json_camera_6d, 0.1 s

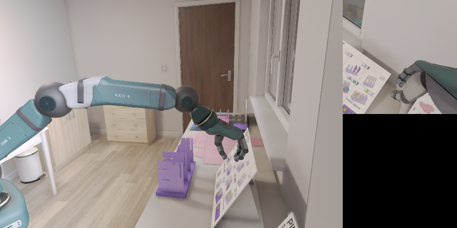R 184 129 737, 15 88 45, 97 -5 -24, 19, tips 15 30 124, 21 64 126, 5 64 126. Base. Camera 669, -5 -96 -28
{"arm": {"position": [0.184, 0.129, 0.737], "rotation": [0.186, -0.470, 0.863, 0.971, -0.047, -0.235], "gripper": 0.019, "thumb": [0.015, 0.030, 0.124], "index": [0.021, 0.064, 0.126], "middle": [0.005, 0.064, 0.126]}, "base": [0.000, 0.000, 0.000]}

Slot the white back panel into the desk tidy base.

{"arm": {"position": [0.184, 0.129, 0.736], "rotation": [0.187, -0.470, 0.863, 0.971, -0.048, -0.236], "gripper": 0.020, "thumb": [0.015, 0.030, 0.124], "index": [0.021, 0.064, 0.126], "middle": [0.005, 0.064, 0.126]}, "base": [0.000, 0.000, 0.117]}
